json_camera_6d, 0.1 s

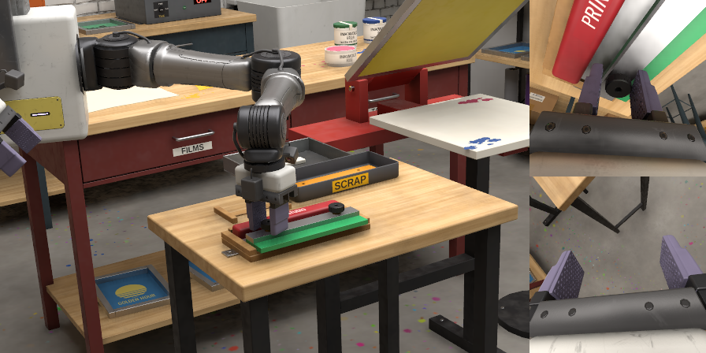R -412 -40 1494, 68 68 28, -2 40 -92, 94. L 7 80 1526, 6 94 32, 79 15 -60, 35. Camera 608, -6 -95 -32
{"right": {"position": [-0.412, -0.040, 1.494], "rotation": [0.737, -0.615, -0.280, -0.016, 0.398, -0.917], "gripper": 0.094}, "left": {"position": [0.007, 0.080, 1.526], "rotation": [0.611, -0.293, 0.736, 0.789, 0.150, -0.595], "gripper": 0.035}}

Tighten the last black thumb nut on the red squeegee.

{"right": {"position": [-0.412, -0.040, 1.494], "rotation": [0.736, -0.616, -0.280, -0.015, 0.398, -0.917], "gripper": 0.094}, "left": {"position": [0.006, 0.080, 1.526], "rotation": [0.612, -0.292, 0.735, 0.788, 0.150, -0.597], "gripper": 0.015}}
